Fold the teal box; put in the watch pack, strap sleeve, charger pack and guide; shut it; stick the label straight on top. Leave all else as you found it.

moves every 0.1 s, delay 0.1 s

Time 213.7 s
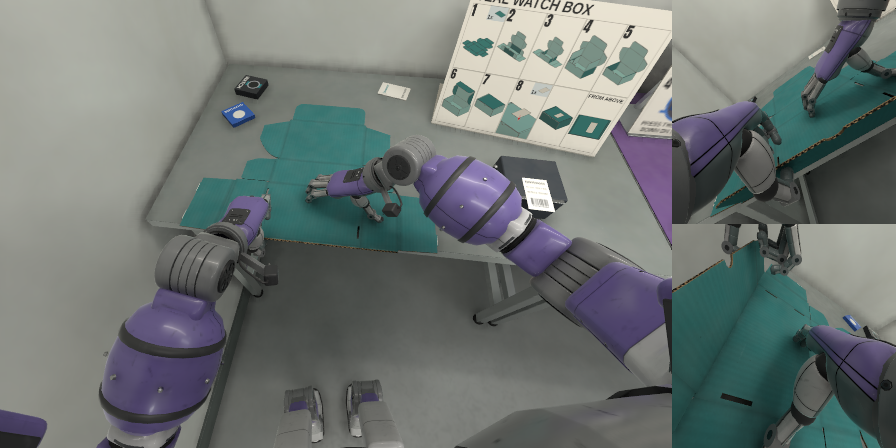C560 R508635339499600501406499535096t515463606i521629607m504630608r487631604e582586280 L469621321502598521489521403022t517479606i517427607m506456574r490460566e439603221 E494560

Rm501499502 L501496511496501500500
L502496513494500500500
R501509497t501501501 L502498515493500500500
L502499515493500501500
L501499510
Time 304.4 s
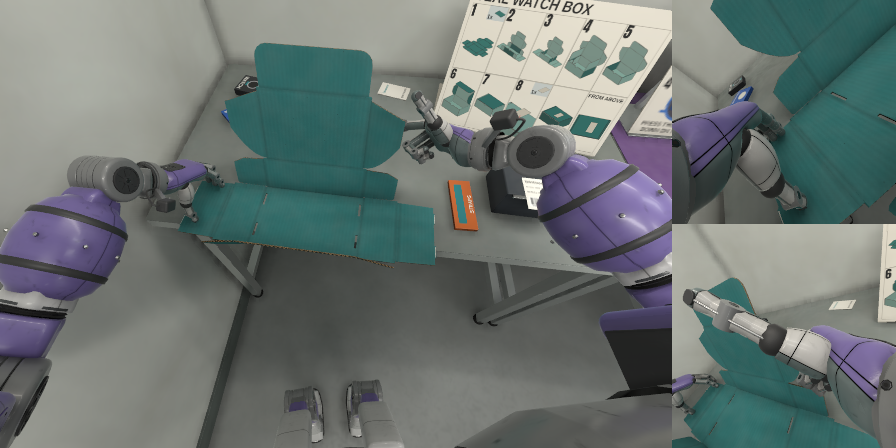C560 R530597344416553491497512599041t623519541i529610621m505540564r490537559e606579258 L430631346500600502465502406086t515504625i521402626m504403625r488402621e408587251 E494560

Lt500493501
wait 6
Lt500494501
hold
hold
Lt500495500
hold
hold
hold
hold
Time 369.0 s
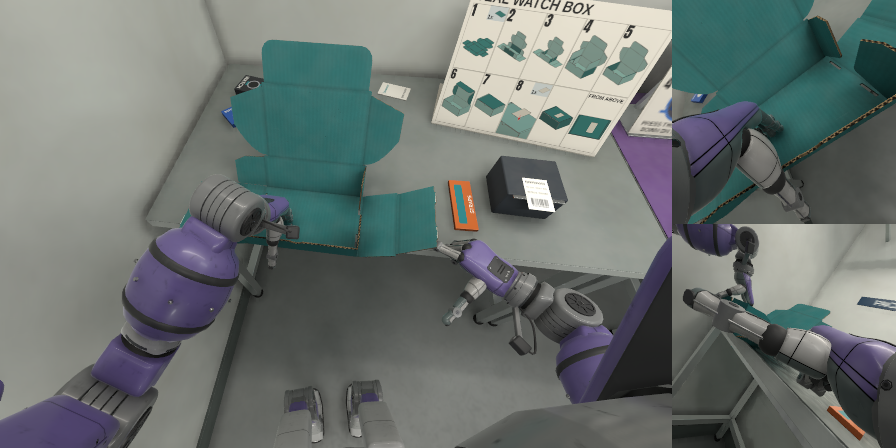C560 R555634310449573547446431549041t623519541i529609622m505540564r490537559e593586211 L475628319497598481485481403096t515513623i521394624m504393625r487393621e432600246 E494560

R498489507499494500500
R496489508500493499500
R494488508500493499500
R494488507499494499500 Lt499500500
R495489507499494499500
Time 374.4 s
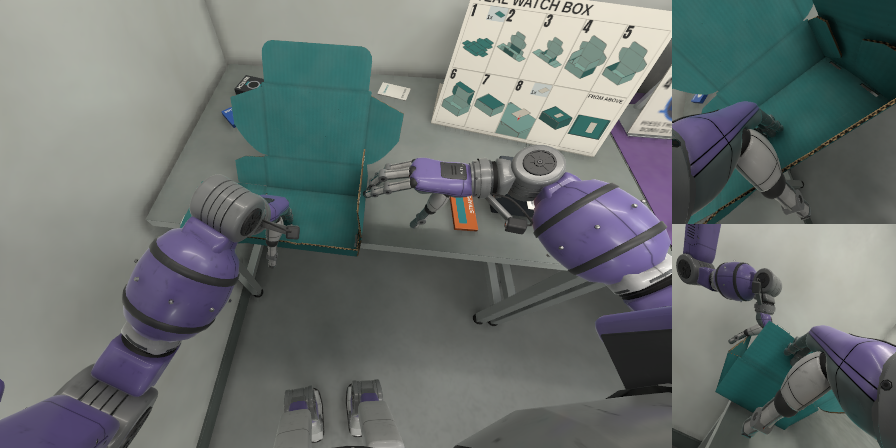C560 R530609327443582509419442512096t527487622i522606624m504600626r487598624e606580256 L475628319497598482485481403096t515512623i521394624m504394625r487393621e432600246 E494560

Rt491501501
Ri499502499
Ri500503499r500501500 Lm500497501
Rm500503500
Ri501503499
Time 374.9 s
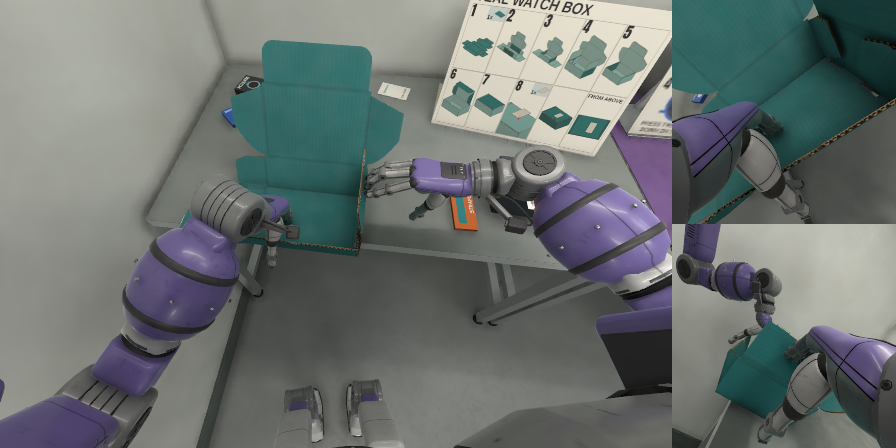C560 R530609327443582509419443512096t515488623i520603625m504605625r487607621e606580256 L475628319497598482485481403096t515512623i521394624m504394625r487393621e432600246 E494560

hold
hold
R498499499
R496498498 Lm500496500
R495498497500499500500m499502499
R495498498
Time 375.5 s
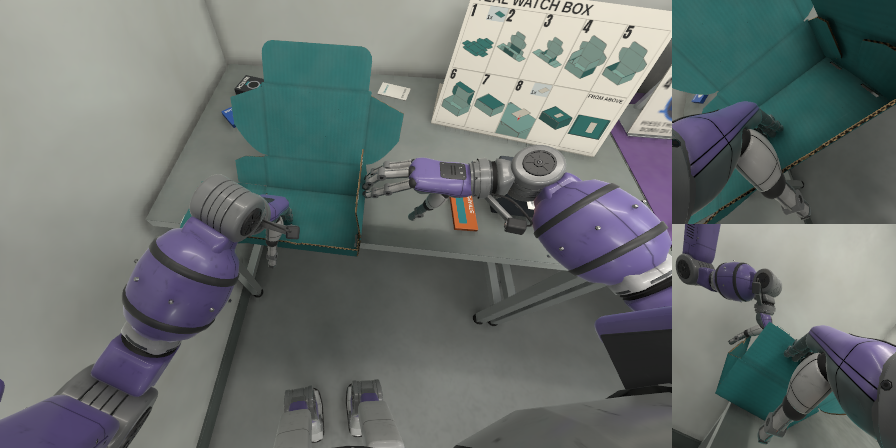C560 R530609327443582509419443512096t515488623i521604625m504606626r487607621e606579256 L475628319497598482485481403096t515512623i521394624m504394626r487393621e432600246 E494560

R494498500
R493499502 Lm500496499
R492500502
R492500502m501502500
R492501502
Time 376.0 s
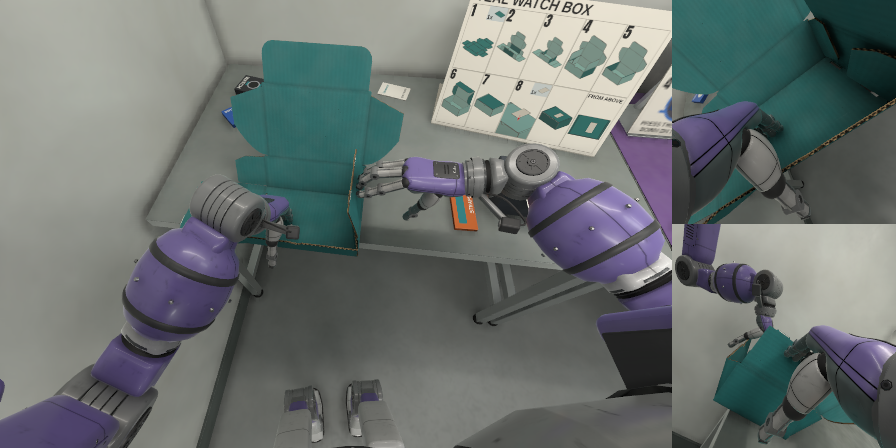C560 R526608326443582508419443512096t515488623i521604625m503606625r487607621e605580257 L475628319496598481485481403096t515512623i521394624m504393625r487393621e432600246 E494560

R491502502e499501505
R491502501
R492502501m500503500
R492503502 L499505499m500497501
R492505501
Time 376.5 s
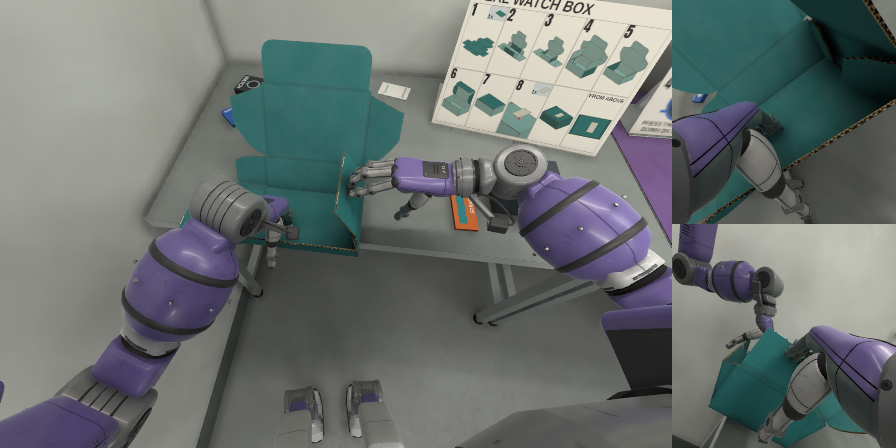C560 R522608327443582508419442512096t515488623i521604625m504606625r487607621e604581258 L475628319496598481485481403096t515512623i521394624m504393625r487393621e432600246 E494560

R492506501
R493506501
R494506501
R495506501
R495506501
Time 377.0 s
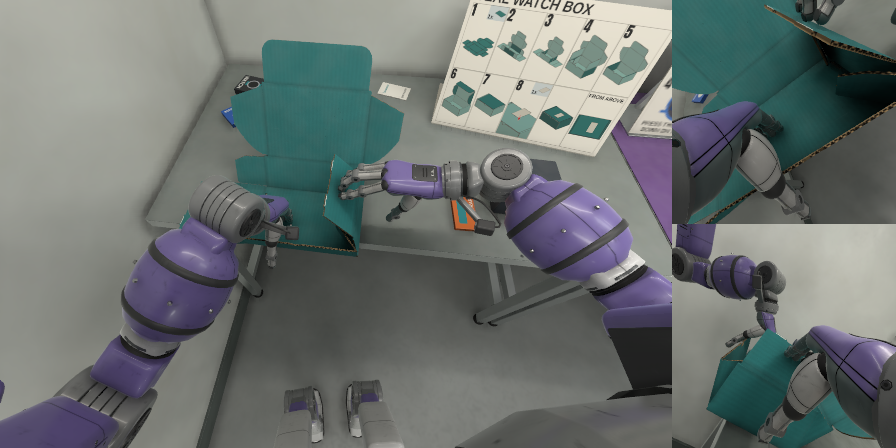C560 R519611327443582508419442512096t515488623i521604625m504608625r487607621e601583259 L475628319497598482485481403096t515512623i521394624m504393625r487393621e432600246 E494560

R495506501
Rm500499500
hold
hold
Rm501498500
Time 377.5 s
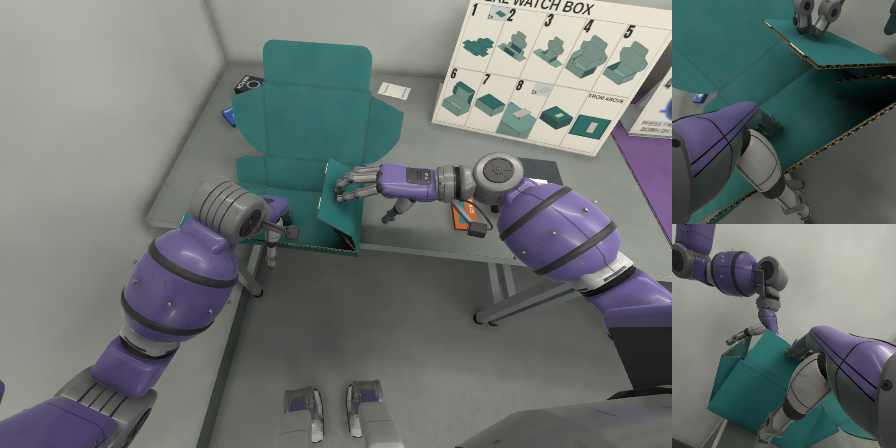C560 R517612327443582508419442512096t515488623i521604625m504609625r487607621e600584259 L475628319497598482485482403096t515512623i521394624m504393625r487393621e432600246 E494560

hold
Rm501497500 Lt500499500m499498500
Rm501497501 Lt500497500
Rm501497501 Lt500496501
Rm500497501
Rm500496501
Lt500498500
hold
Rm500496501 Lt500498500m500499501
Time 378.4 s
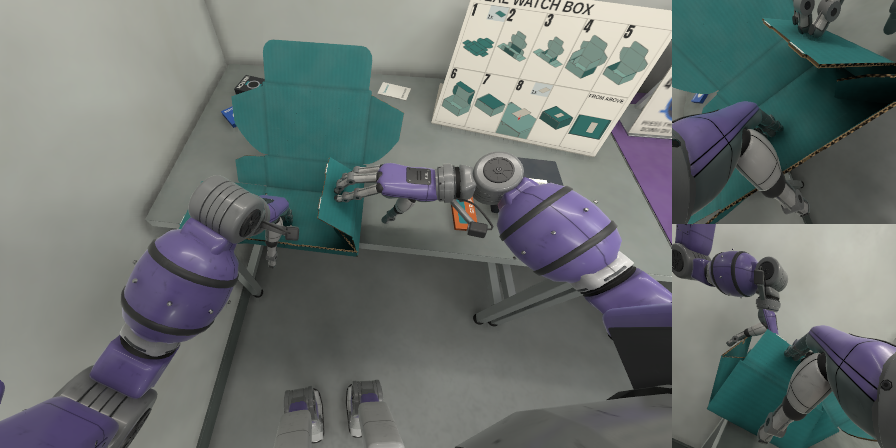C560 R517612327443582508419442511096t515488623i521604625m504607625r487607621e600584260 L475628319497598482485481403096t515508623i521394624m504393625r487393621e432600246 E494560

Lt500498501
hold
hold
hold
Lt501499500
hold
hold
hold
Lm499499501
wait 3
Lt499500500
Rm501496501 Lm500499500
hold
hold
Rm500497501
hold
Rm500498501
hold
hold
R501499502m499498500
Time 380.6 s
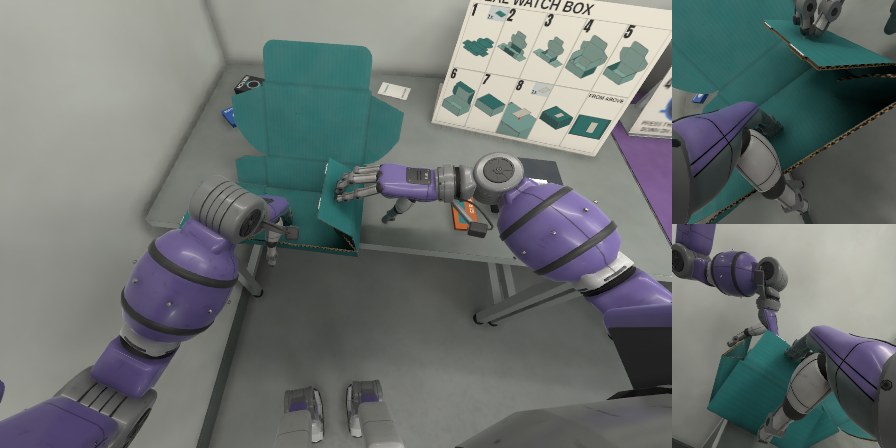C560 R517612327443582508419442511096t515488623i521604625m504605626r487607621e600584259 L475628319497598482485482403096t515508623i521394624m504393625r487393621e432600246 E494560

R503495503 Lt501500500
R505492503499499499500m499499500
R506491503 Lm499500501
R507493502m500502500
R508494500
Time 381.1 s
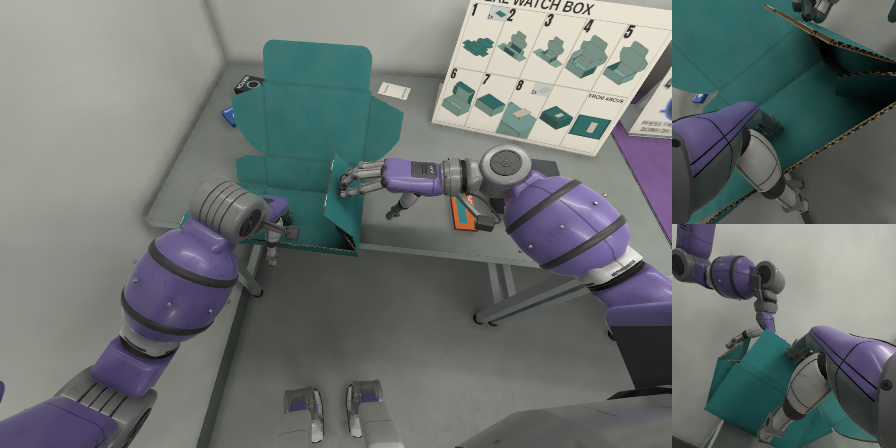C560 R519609328443582507419443511096t515488623i521604625m504603626r487607621e601582261 L475628319497598482485481403096t516508623i521394624m504393625r487393621e432600246 E494560

R509496499m500502499
R509496500m500503499
R509497500
R509498500 Lt499500500
R510499499
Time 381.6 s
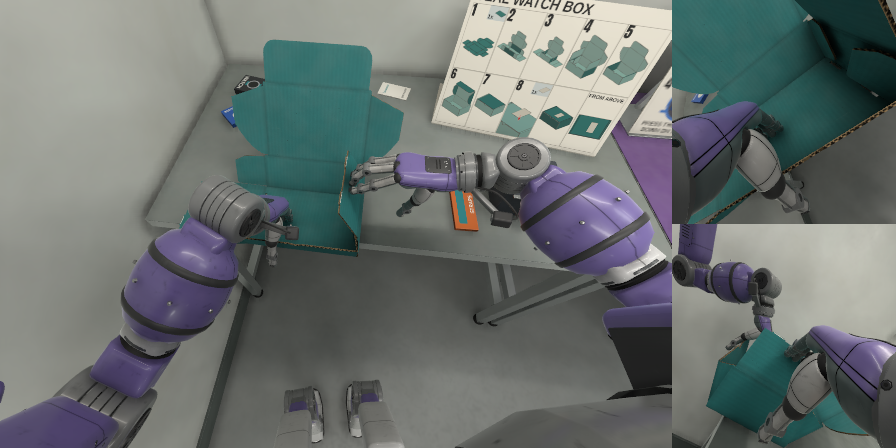C560 R524607327443582507419443511096t515488623i521604625m504606625r487607621e604580259 L475628319497598482485481403096t516508623i521394624m504394625r487393621e431600246 E494560

R510500499m500501500
R507500500
hold
hold
hold
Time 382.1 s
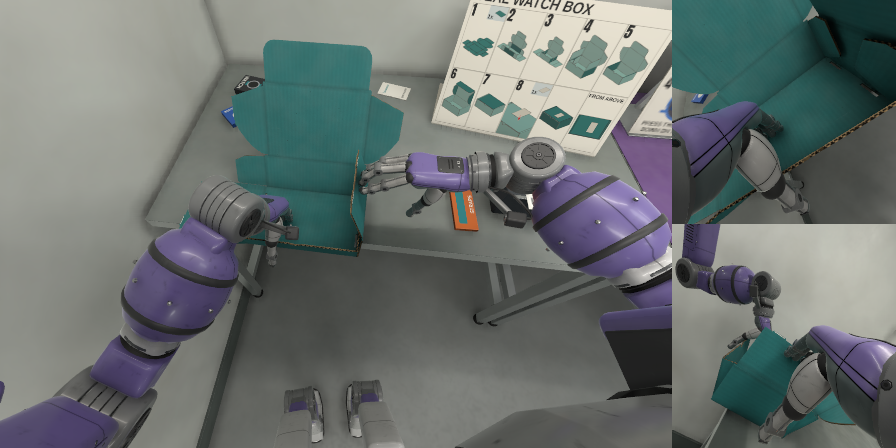C560 R528606327443582507419443511096t515488623i521604625m504607625r487607621e606579258 L475628319497598482485481403096t515508623i521394624m504394625r487393621e432600246 E494560

Lt503493502
Lt506478501
Lt506479501
Lt502488500
Lt498504499m500498500
Rm500499500 Lt497509499m500495499
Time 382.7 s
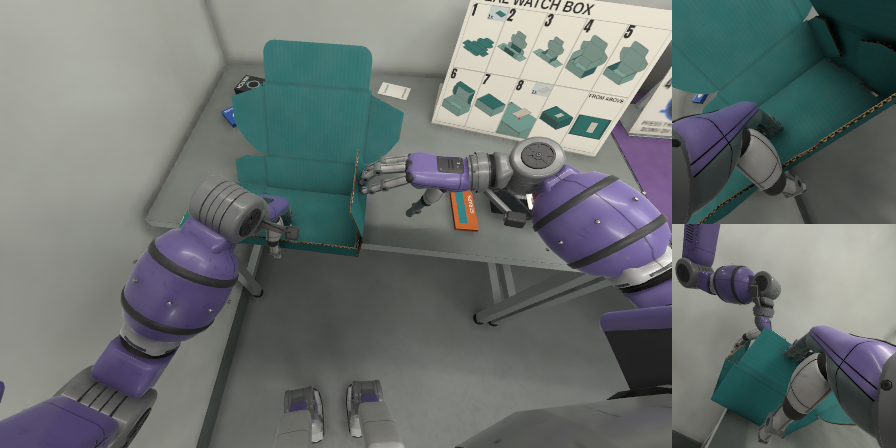C560 R528606327443582507419443511096t515488623i521604625m504607625r487607621e606579258 L475628319497598482485481403080t520489625i521394624m504394625r487393621e432600246 E494560

Lt502496500m499499500
hold
Lm499500501
Lt500498500
Rm500500501 Lt499501500m499499501
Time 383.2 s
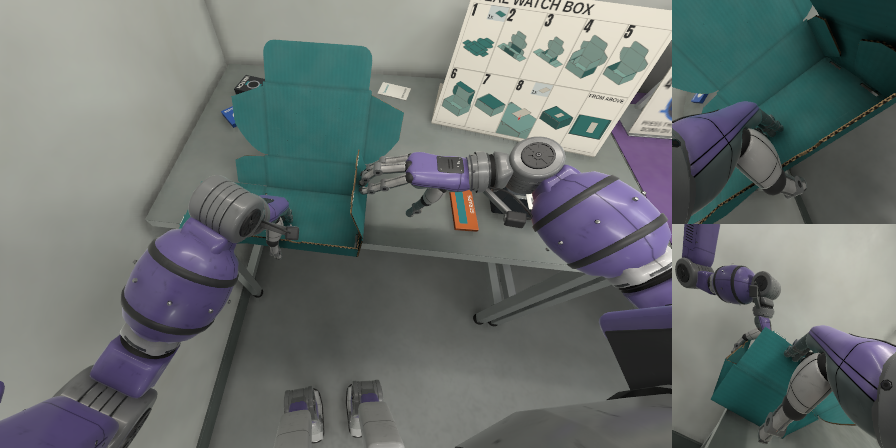C560 R528606327443582507419443511096t515488623i521604625m504606625r487607621e606579258 L475628319497598482485481403078t521488625i521394624m504393625r487393621e432600246 E494560

Lt499502500m500498500
Lm500497500
Lt501497500m499500501
hold
Lm499500501
Rm500500499
hold
Lt500501500m499499501
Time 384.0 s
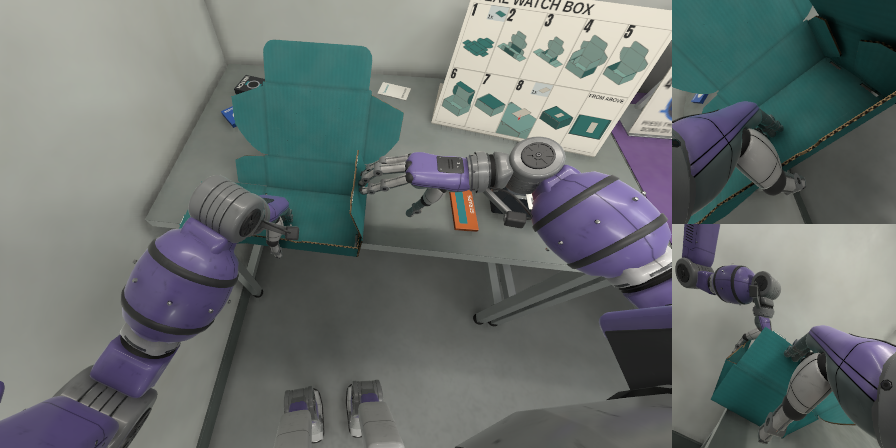C560 R528606327443582507419443511096t515488623i521604625m504606626r487607621e606579258 L475628319497598482485481403077t521486625i521394624m504394625r487393621e432600246 E494560

Rm500501500
hold
Lt500499500
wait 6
Rm500501500
hold
hold
hold
hold
hold
Lt502485500
Lt501481500
Lt500481500
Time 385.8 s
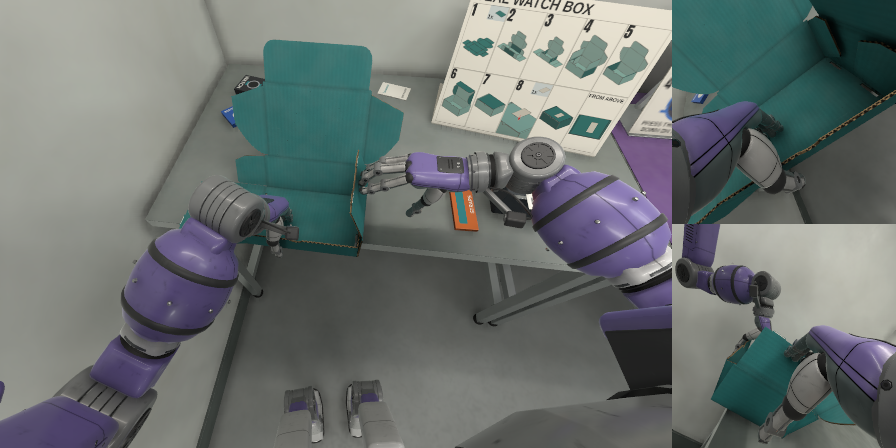C560 R528606327443582507419443511096t515488623i521604625m504606625r487607621e606579258 L475628319497598482485481403067t522477625i521394624m504394625r487393621e432600246 E494560

Lt499482499
Lt499482497
Lt499487497
Lt498495497
Lt496508500
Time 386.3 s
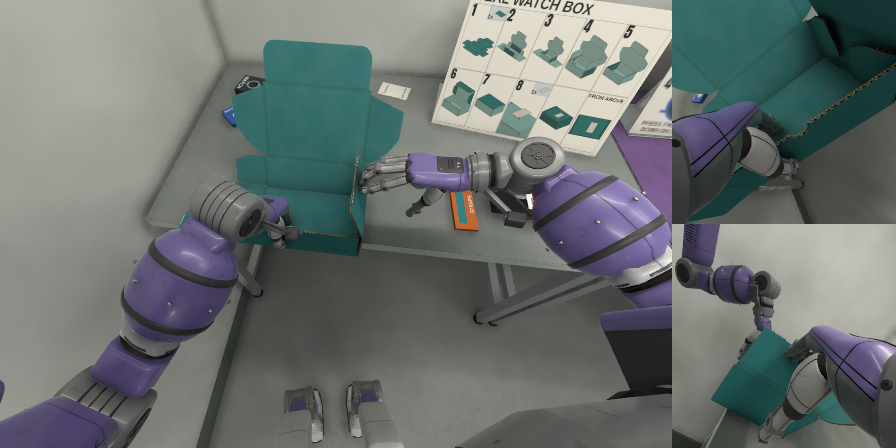C560 R528606327443582507419443511096t515488623i521604625m504607625r487607621e606579258 L475628318497598482485481403055t521463625i521394624m503392625r487393621e432600246 E494560

hold
Lt497508500
Lt498506499
Lt499501500
Lt500498500
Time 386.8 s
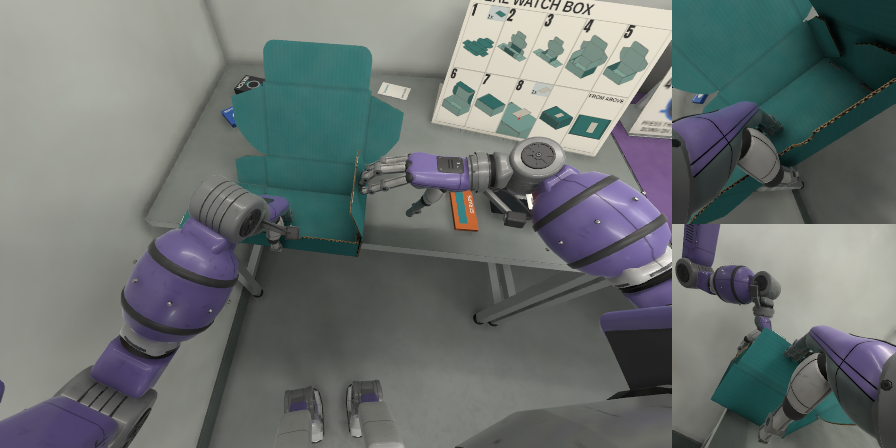C560 R528606327443582507419443511096t515488623i521604625m504607625r487607621e606579258 L475628319497598482485482403064t517473624i521394624m504394625r487393621e432600246 E494560

hold
Rm500500499 Lt501494500
Lt502491499
hold
Lt501496499
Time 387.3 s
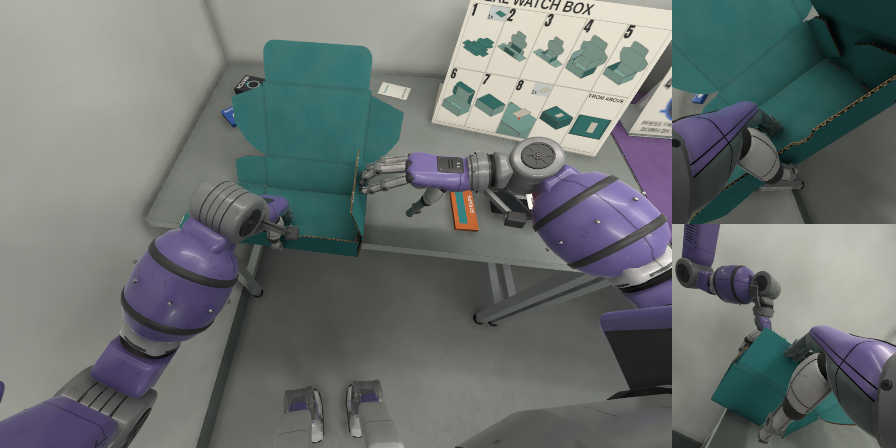C560 R528606327443582507419443511096t515488623i521604625m504606625r487607621e606579258 L475628319497598482485481403059t518468625i521394624m504393625r487393621e432600246 E494560

hold
Rm500500501 Lm499499501
Lm499498500
hold
hold
hold
Rm500501500
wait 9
Lt500497500
Lt501493498
Lt502490497
Rm499500500
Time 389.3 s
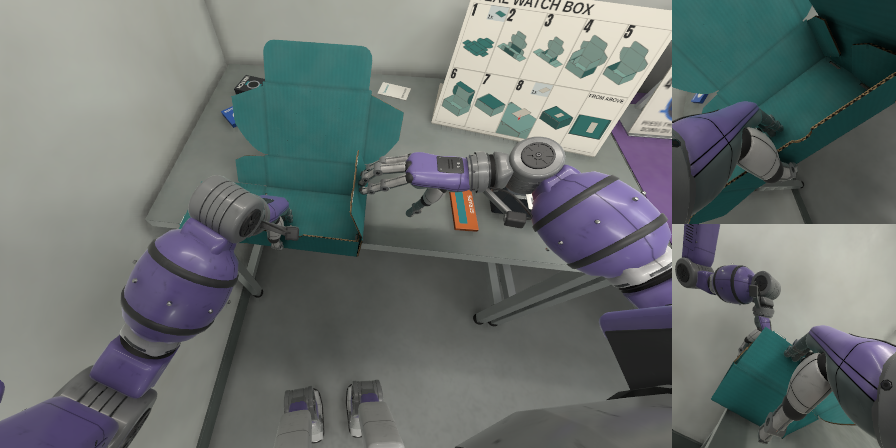C560 R528606327443582507419443511096t515488623i521604625m504607625r487607621e606579258 L475628319497598482485481403057t518466624i521394624m504393625r487393621e432600246 E494560

hold
Lt501492497
hold
Rm501500499
hold
Rm501500500
hold
